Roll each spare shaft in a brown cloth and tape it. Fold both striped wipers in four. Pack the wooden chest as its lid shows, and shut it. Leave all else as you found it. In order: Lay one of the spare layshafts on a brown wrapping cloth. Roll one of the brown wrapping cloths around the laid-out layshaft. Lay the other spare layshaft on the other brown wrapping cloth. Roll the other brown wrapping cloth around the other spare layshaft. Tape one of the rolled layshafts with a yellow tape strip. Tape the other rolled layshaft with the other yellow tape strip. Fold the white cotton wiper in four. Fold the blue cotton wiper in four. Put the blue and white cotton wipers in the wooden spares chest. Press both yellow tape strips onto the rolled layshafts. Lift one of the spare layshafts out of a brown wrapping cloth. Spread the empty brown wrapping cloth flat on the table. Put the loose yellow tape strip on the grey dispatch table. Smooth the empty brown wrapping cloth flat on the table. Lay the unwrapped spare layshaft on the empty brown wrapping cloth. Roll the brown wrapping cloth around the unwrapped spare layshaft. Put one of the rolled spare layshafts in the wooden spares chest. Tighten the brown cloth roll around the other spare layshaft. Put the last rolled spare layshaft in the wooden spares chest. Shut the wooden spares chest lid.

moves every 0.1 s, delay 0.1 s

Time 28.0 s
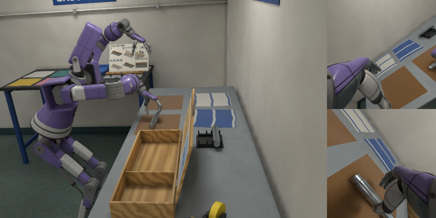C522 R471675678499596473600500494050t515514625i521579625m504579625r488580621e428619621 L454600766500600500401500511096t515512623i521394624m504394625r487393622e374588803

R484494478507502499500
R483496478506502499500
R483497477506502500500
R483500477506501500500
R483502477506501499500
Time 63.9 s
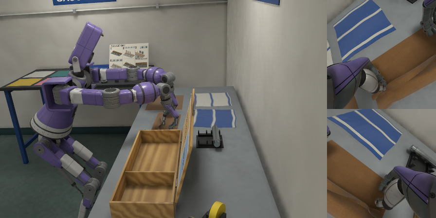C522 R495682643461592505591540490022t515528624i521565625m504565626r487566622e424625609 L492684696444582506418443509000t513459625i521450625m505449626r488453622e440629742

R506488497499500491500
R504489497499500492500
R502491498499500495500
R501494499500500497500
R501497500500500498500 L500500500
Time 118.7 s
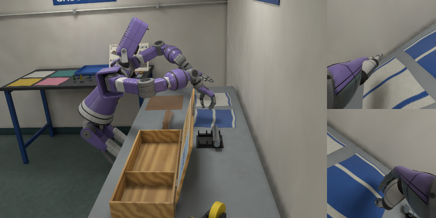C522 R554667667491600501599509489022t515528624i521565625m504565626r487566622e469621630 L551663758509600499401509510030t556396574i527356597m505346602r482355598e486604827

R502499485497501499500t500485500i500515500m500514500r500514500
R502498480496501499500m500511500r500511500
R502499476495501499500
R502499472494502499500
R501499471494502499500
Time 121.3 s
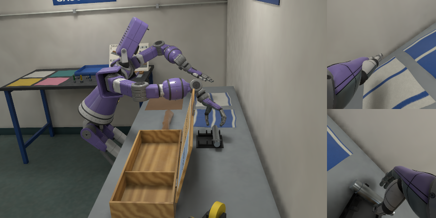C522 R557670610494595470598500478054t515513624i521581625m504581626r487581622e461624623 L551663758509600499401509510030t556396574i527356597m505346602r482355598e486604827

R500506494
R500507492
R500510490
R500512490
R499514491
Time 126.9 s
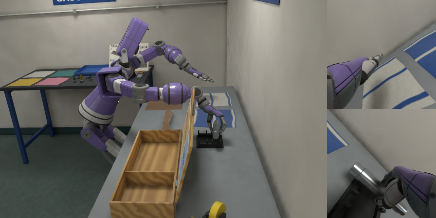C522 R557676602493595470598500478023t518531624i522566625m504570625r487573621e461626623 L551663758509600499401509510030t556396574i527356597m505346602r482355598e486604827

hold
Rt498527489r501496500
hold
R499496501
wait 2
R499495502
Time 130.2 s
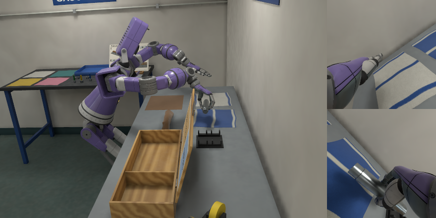C522 R550666664493595470598500478023t516531624i522566625m504571625r488573622e473618634 L550658778508600499401509510030t556396574i527356597m505346602r482355598e474607841

R492495530 L497497510e495508507
R492495532 L497497510500500501500e495509507
R492496531 L497499510500500502500
R492495531 L497498510
R492495530 L496498510501500501500
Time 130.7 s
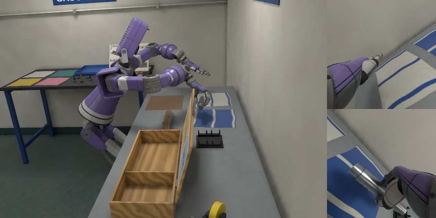C522 R546666679494595470598500478023t516531624i522566625m504571625r488573622e478618640 L548657783506600499401506510030t556396574i527356597m505346602r482355598e471610844

R492495530 L495498509501501501500
R493496531 L495498509
R494496531 L495498509500500502500
R495496531 L495498509
R495495531 L495498509500500501500
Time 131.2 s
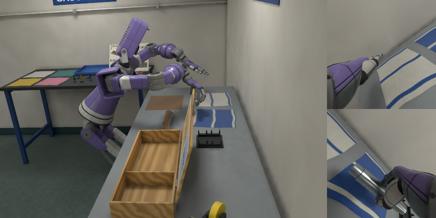C522 R542666694493595470598500478023t516531624i522566625m504571625r488573622e484617649 L546656787504600500401504511030t556396574i527356597m505346602r482355598e468610847

R496497532 L495498509500501501500
R497498532 L494498509
R498501531 L494498509500500501500
R498501530 L494499508501500501500
R498502527 L495499507501500502500
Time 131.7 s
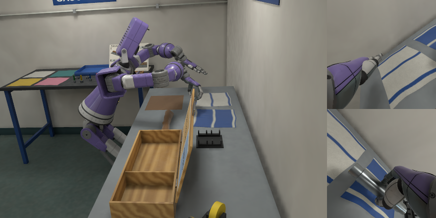C522 R539668710493595470598500478023t516531624i522566625m504571625r488573622e489618661 L543655792502600500401502511030t556396574i527356597m505346602r482355598e465612849

R499501525 L495499506
R500500518 L496499505
R499498513 L497499504e498507503
R499497506 Le499505502
hold
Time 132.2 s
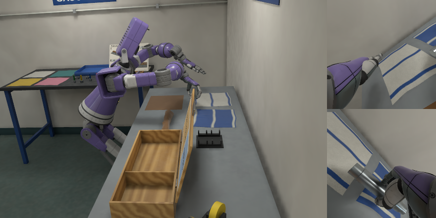C522 R539670719493595470598500478023t516531624i522566625m504571625r488573622e491618668 L542655794500600500401500511030t556396574i527356597m505346602r482355598e463613850

hold
hold
hold
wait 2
L498499500
hold
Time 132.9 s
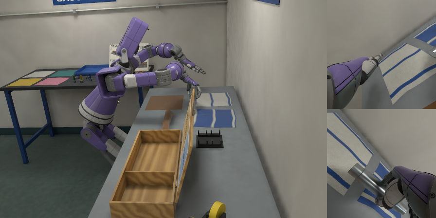C522 R539670720493595470598500478023t516531624i522566625m504571625r488573622e491618669 L542655794500600500401500511030t556396574i527356597m505346602r482355598e463614850

hold
hold
B498501500
B491506500
R499495502 B481512500
Rt496527489m501492498r501494498 B471519499
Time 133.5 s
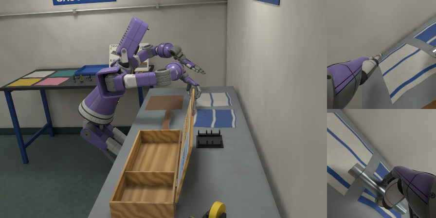C522 R538670720493595470598500478023t516531624i522566625m504571625r488573622e490618669 L541655795500600500401500511030t556396574i527356597m505346602r482355598e462614851

B463525499
B456530499
Ri498482494r500495499 B450534499
B447536499
B446537499
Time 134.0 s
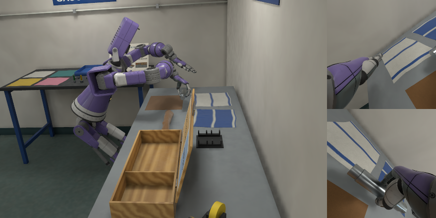C522 R520670735493595470598500478023t515531624i521566625m505571625r488574621e472619684 L523655810500600500401500512030t556396574i527356597m505346602r482355598e444614866

B445537499
Rt499526490 B448534499
B452532499
B460527499
B467522499
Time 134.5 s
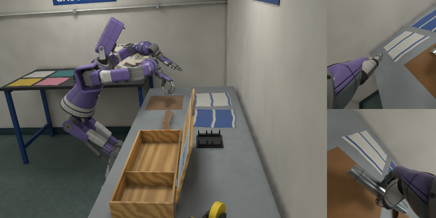C522 R492670758493595470597500478023t514531624i520566625m505570625r488574621e443618708 L495655832501600500401501512030t556396574i527356597m505346602r482355598e416614890

Rt500527489m500493498 B475517499
B485510499
hold
hold
hold
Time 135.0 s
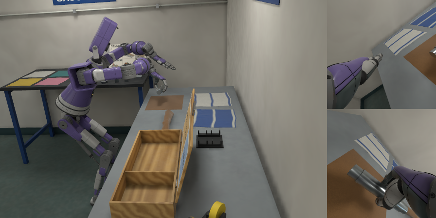C522 R483670765493595470597500477023t514530624i520566625m505570625r488574621e436618714 L487655839501600500401501512030t556396574i527356597m505346602r482355598e409614896

hold
hold
hold
hold
R500498501t501527489
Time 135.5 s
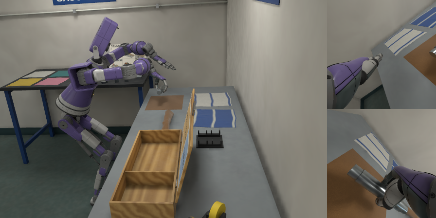C522 R484670764493595470597500477023t514531624i520566625m505570625r488574621e436618713 L487655839500600500401500512030t556396574i527356597m505346602r482355598e410614895

R500499501501499500500
R501502501502499499500
R502503500503499499500
R503506501504499499500
R503507501504499499500
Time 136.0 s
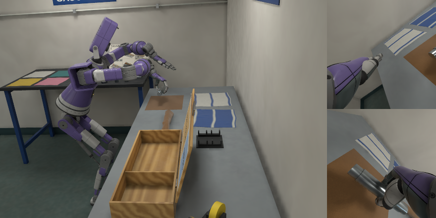C522 R485672764494596472598500479023t515531624i520566625m505570625r488573621e436620713 L487655839500600500401500512030t556396574i527356597m505346602r482355598e410614895

R502509501504498499500
R501508500504498499500
R501508500504498499500
R501508500504498499500
R501509501504498499500
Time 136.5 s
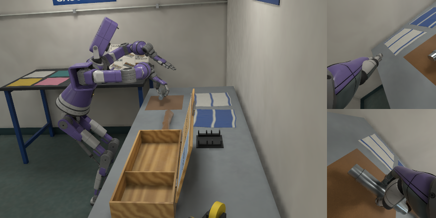C522 R486679765495597478598501481023t515531624i520566625m505570625r488573621e436624709 L487655839500600500401500512030t556396574i527356597m505346602r482355598e410614895

R500508501503499499500
R500508500502500499500
R499508500
R500507500
R500505501
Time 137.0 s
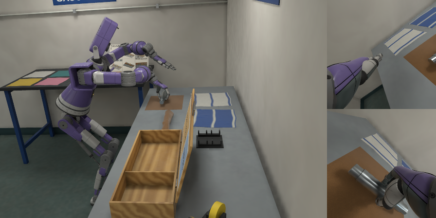C522 R486686765496598482599501483023t515531624i520566625m505570625r488573621e435628708 L487655839500600500401500512030t556396574i527356597m505346602r482355598e410614895

R500503501
R499501501
hold
hold
hold
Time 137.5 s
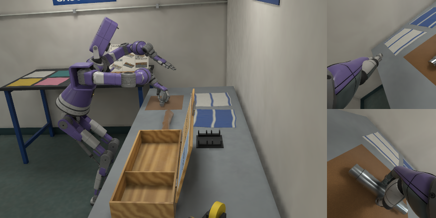C522 R487689765496598482599501483023t515531624i520566625m505570625r488573621e435630708 L487655839500600500401500512030t556396574i527356597m505346602r482355598e410614895

hold
R500496500
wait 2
R500501499t501521493i500486496m500494498r500497499
Rt500507498i500495499m500498499r500499500
R499500500t500499500i500501500m500501500r500501500
Ri500502500m500502500r500502500
Rt500501499i500503500m500503500r500503500
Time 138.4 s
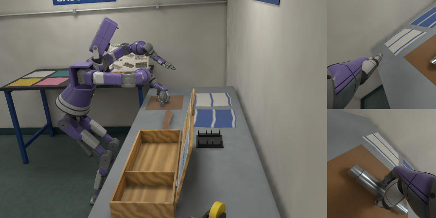C522 R487689765497598483599500483028t515525625i520566625m505571625r488574621e435630708 L487655839500600500401500512030t556396574i527356597m505346602r482355598e410614895

Rt500503499i500503500m500503500r500503500
Rt500497499i500506500m500506500r500506500
Rt500489499i500512500m500510500r500511500
Rt500486499i501512499m500508500r500508500
Rt500491500i501507500m499503500r500503500
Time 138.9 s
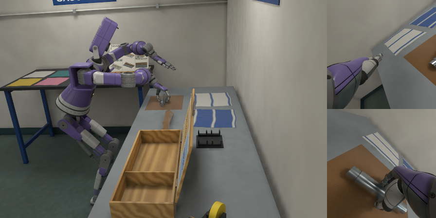C522 R487689765497598483599500483039t515522624i520574625m505578625r488581621e435630708 L487655839500600500401500512030t556396574i527356597m505346602r482355598e410614895

Rt500498500i501501500m499498500r500498500
Rr500496500
Ri500498500r500496500
hold
hold
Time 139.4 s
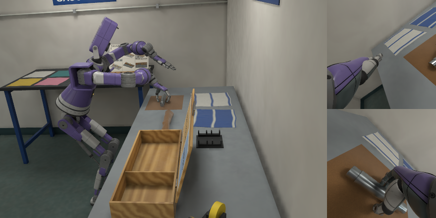C522 R487689765497598483599500483051t515514624i521580625m504579625r488582621e435630708 L487655839500600500401500512030t556396574i527356597m505346602r482355598e410614895

R500498500
R500495500i500499500
R500491500
R500488501
R500485502
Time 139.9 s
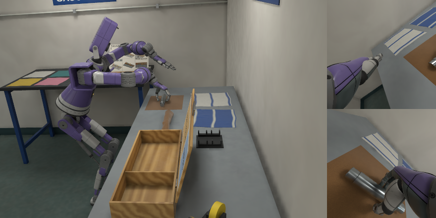C522 R487686765497598483599500483050t515514624i521579625m504579625r488580621e435629708 L487655839500600500401500512030t556396574i527356597m505346602r482355598e410614895

R501483502
R501484502
R500486501
R500490501
R500493501
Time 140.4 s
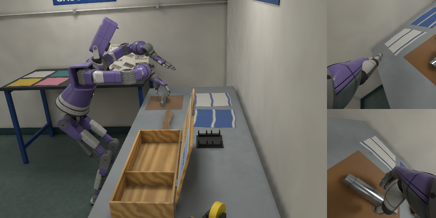C522 R487679766497598483599500483050t515514624i521579625m504579625r488580621e435625708 L487655839500600500401500512030t556396574i527356597m505346602r482355598e410614895

R500496500
R500498500
hold
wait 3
Lt503502501i499502501m500501500
Lt518519511i498510510m500507506r501502502
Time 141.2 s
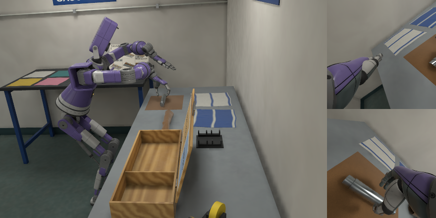C522 R487678766497598483599500483050t515514624i521579625m504579625r488580621e435624708 L487655839500600500401500512029t556396574i527356597m505346602r482355598e410614895

Lt521547530i496519517m499517514r502511510
Lt501575544i496527521m499527518r503517514
Lt458591541i496526517m500536517r505532520
Lt445573523
Lt455540506i499511504m500517504r502518508
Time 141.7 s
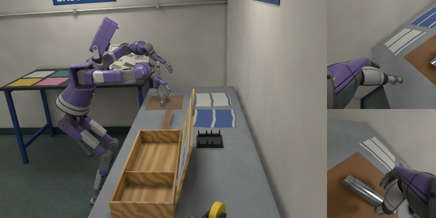C522 R487678766497598483599500483050t515514624i521579625m504579625r488580621e435624708 L487655839500600500401500512083t551482624i522387621m504381623r486380616e410614895

Lt480520497i500505502m500508501r501508503
Lt489508497i500502501
Rt500504500i500496500m500496500r500496500 L500500499t494497500i500509502m500506500r500506501
R499499498500499500500t500509500i500495500m500491500r500491500 L498501497t496489501i500515502m500510500r500510500
R497497496t500506500i500495500m500495500r500490500 L497502493t499485501i500514501m500512500r500512500
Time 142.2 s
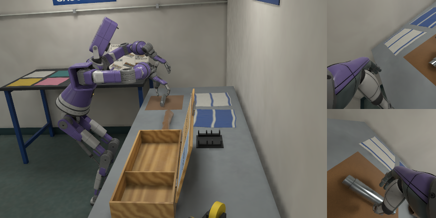C522 R487678766497598483599500483043t515518624i521576625m504575625r488577621e435624708 L487655838500600500401500512090t515506624i521403626m504398625r488398622e410614895

R495496493501499500500i500495500m500495500r500495500 L495504489t500488500i500510499m500512500r500511500
R494495492502499500500t500502500i500495500m500497500r500497500 L493505486t500490500i500509500m500512500r500512500
R492495490502499500500i500496500 L491507483t500489500i500511500m500512500r500512500
R490495489502499499500t500503500 L491508481t500487500i500512500m500512500r500512500
R490496488503499499500t500503500i500498500m500499500 L491508480t500489500i500511500m500512500r500512500
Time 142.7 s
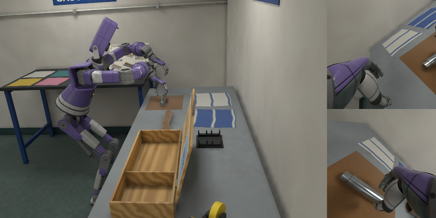C522 R483675761497599485599500485032t515523624i521570625m504570625r488570621e432623701 L484658831500600500401500512053t515487625i521420626m504417625r488417622e413613894

R490497488503499500500t500499500i500500501 L490509480t500491500i500507500m500512500r500512500
R490497488502499500500t500501500i500499500 L491509481500499500500t500493500i500505500m500507500r500507500
R489498489502498500500i500501500m500501500 L491510481t500498500i500504500m500505500r500505500
R488498489503498500500i500500499m500501500 L491510481i500501500m500501500r500503500e510496491
R488499489503499500500 L491510481t500493498i500506499m500503499e510496491
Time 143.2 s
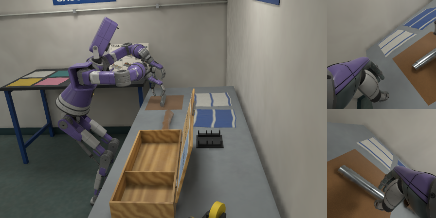C522 R479674756498599489599500488031t515524624i521569625m504570625r488570621e429623694 L480662821500600500401500511033t515478625i521429626m504429625r488428622e417613891

R488500489503499499500 L491510481t500499500i500501500m500501500e511497490
R488501490m500499500 L491511482t500493498i500505499m500502499e511499490
R488502490502499500500 L491512482t500502500i500498500m500500501e511499490
R488502490 L491511482t500501500i500499500
R488503491502500500500 L491511481
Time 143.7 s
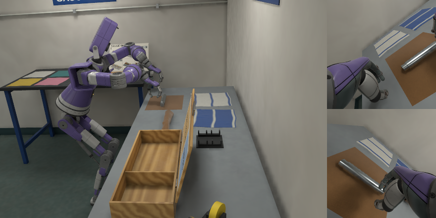C522 R473674750499600494599500489030t515524624i521569625m504569625r488570621e423624685 L476668812500600500401500511027t515474623i521432625m504430625r488430622e423612886

R488505492502500500500 L491510481
R488506492502500500500 L492510481499500501500
R488507492 L492511481
R489508493501500500500 L492512482
R490510493502500500500 L492512482e513501482
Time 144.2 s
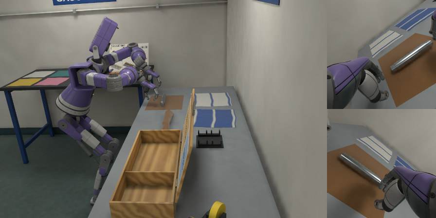C522 R466677746500600497599500490030t515524624i521569625m504569625r488570621e417626678 L471674801500600500401500511030t515475624i521431625m504430626r488430622e431613877

R490511494 L492513483e512500482
R492512495502500500500 L492515485
R495514497 L494518488
R498515498 L496520492
R499514500501500500500 L499520496
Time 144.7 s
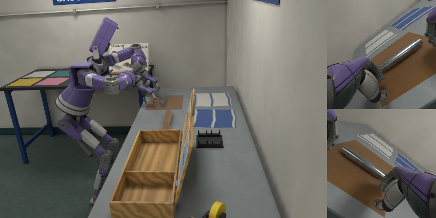C522 R463684743500600499599500490030t515524624i521569625m504569625r488570621e413630674 L468682794500600500401500511030t515475624i521431625m504430626r488430622e437615870

R500512500 L500517499
R500508500 L500512500
R500506500 L500508500
hold
hold
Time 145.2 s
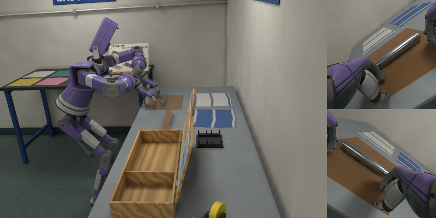C522 R463688743500600500599500490030t515524624i521569625m504569625r488570621e413633674 L468688793500600500401500511030t515475624i521431625m504430626r488430622e438619870

L500500500
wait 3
L501500500
hold
L501500500
hold
hold
R500502500 L500502500
R500503500 L500504500
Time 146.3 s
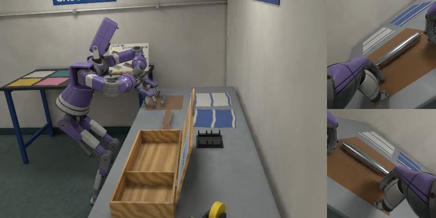C522 R463688743500600500599500490030t515524624i521569625m504569625r488570621e413633674 L469688793500600500401500511030t515475624i521431625m504430626r488430622e438619870

R500504500 L500504500
R500504500 L500504500500500499500
R500504500 L500504500
R500504500 L500504500
Ri500501500r500498500
